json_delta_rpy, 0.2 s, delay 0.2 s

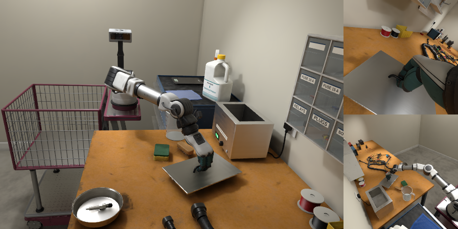R 577 -885 919, 11 6 -99, 46 -89 -1, 0, tips 16 42 122, 20 53 124, 4 51 123, -12 49 121. Camera 296 -1665 1463, 17 91 -38, 99 -16 6

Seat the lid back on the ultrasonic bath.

{"arm": {"position": {"x": -0.9, "y": -0.4, "z": 45.6}}}
